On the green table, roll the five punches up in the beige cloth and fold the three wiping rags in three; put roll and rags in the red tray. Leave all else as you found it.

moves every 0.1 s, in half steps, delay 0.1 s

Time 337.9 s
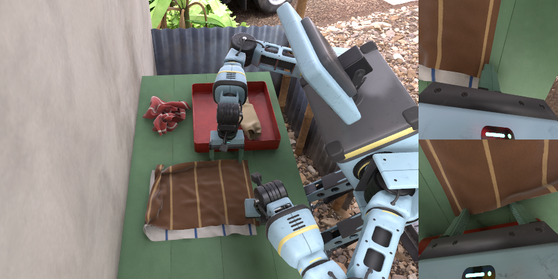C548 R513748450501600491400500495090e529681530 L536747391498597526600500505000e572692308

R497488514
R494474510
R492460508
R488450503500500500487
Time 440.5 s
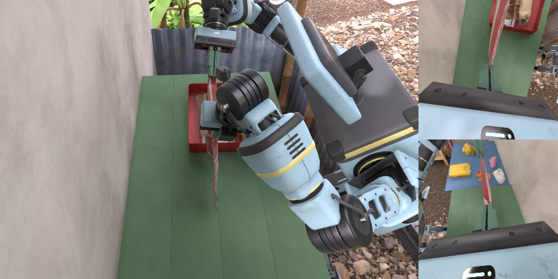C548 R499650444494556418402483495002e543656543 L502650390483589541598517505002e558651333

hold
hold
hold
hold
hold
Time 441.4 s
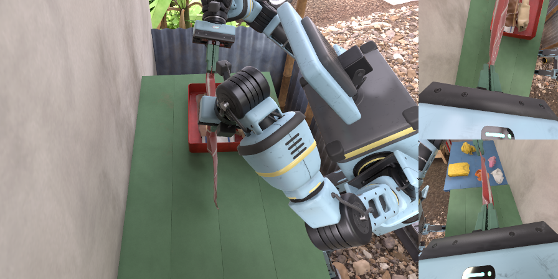C548 R497644446492558419402479495002e544652541 L500643393479584550598521505002e558649335

R484474535506502506500 L484466537518504507500
R484492539506502502500 L484488541512502503500
R486496545 L486496545508502502500
R488494551504502502500 L488496551508502502500
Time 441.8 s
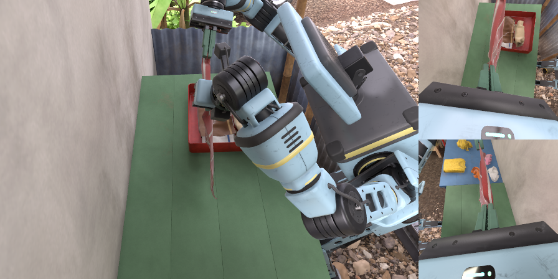C548 R494640454489561422403475495002e544652541 L497637401478576561597524505002e555649340

R487496557 L489496558508502502500
R487496561504502500500 L487498559
R487498563504500500500 L487498563506500500500e488492533
R487498565504500502500 L489498566506500500500e488490535
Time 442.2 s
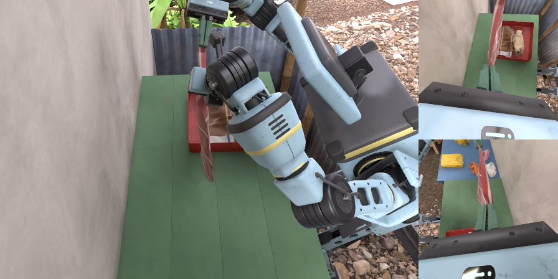C548 R491639465488563423403475495002e545653544 L494636412477574564597525505002e552648345

R489498568 L491498566506502502500e486492537
R489498568502502500500 L489498568
R489498568504502500500 L489498568504500500500
R489498566 L489498566504500500500
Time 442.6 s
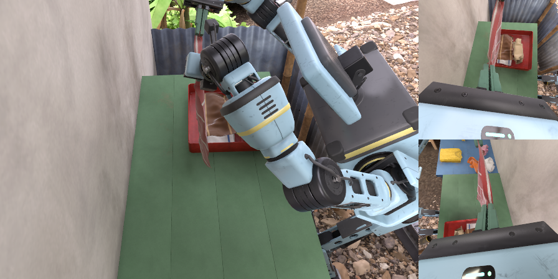C548 R489638482487564425404474495002e548654549 L491635429478571567597526505002e548646357

R491500564504502500500 L491500562
R491502560e512494511 L493500560
R491502560504502500500 L493500558502500502500
R493500560 L493500558
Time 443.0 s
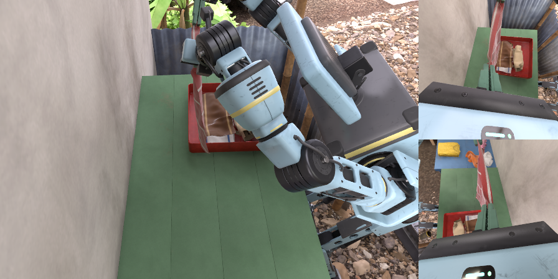C548 R486638496486566426403474495002e550653551 L489635443478570568597525505002e546645367

R493502558 L493502558502502500500
R493504558504502500500 L493502558502502500500e502492550
R493504558 L495504556502500500500
R493504554 L497502554
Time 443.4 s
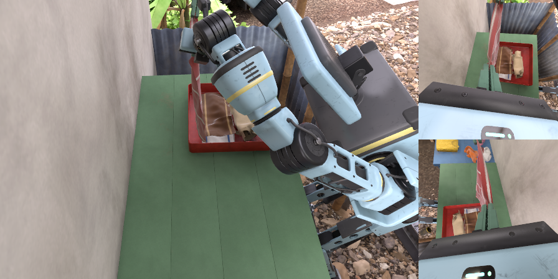C548 R485639509486567428403474495002e551652551 L488636456478569569597525505002e546644379

R494506548502500502500 L496504548
R496508544 L496508544
R498512540502502500500 L498514538
R496520534 L498518534
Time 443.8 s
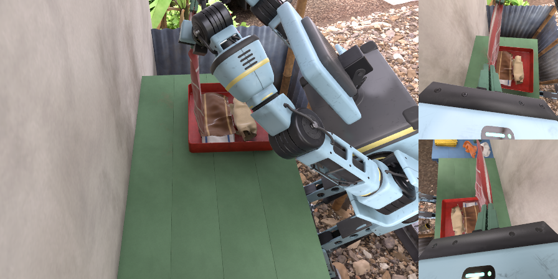C548 R484640519485568428404474495002e551653552 L487638466478569569597525505002e546645388

R497524528 L499522528
R497524524 L497524522
R499514514 L499514512502500500500
L502504504
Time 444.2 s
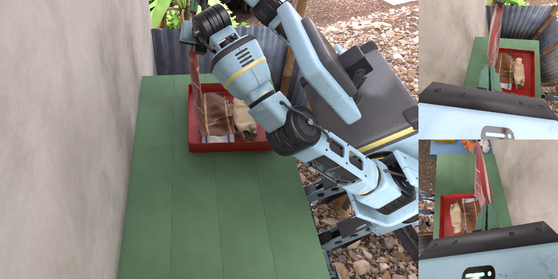C548 R484645525485568428404474495002e552655555 L486642472478569569597526505002e545647389

hold
hold
hold
hold
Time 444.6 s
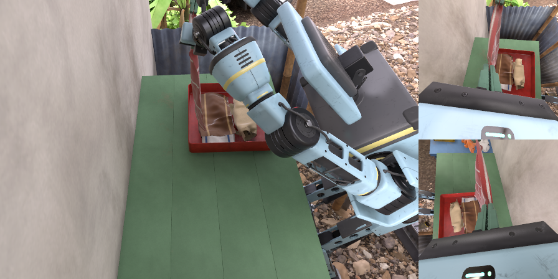C548 R484645525485568428404474495002e552655555 L487642472478568570597526505002e545647389

hold
hold
hold
hold
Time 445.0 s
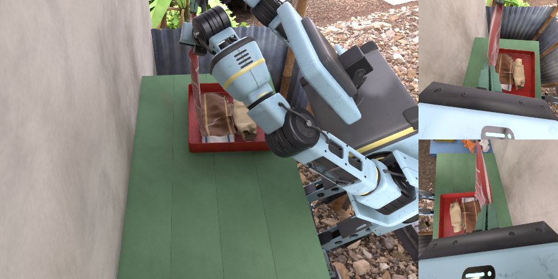C548 R484645525485568428404474495002e552655555 L487642472478568570597526505002e545647389

hold
hold
hold
hold
